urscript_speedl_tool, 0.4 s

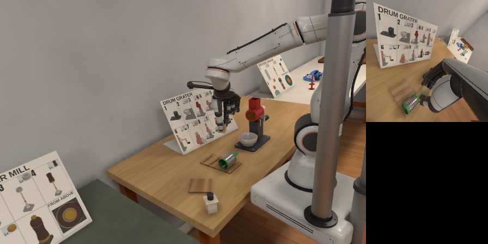R 118 451 1044, -2 100 -3, 30 3 95, 26, tips 21 39 176, 34 87 178, 9 87 178, -14 60 80, -31 59 73. Base. Camera 1480, -4 37 93, 99 11 0

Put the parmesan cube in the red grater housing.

speedl(in_tool([-0.084, 0.199, -0.098, -0.01, 0.02, 0.24]), a=5)
rq_move(234)
set_thumb([0.000, 0.000, 0.000])
set_index([0.000, 0.000, 0.000])
set_middle([0.000, 0.000, 0.000])
set_ring([0.000, 0.000, 0.000])
set_little([0.000, 0.000, 0.000])
set_base([0.000, 0.000, 0.000])
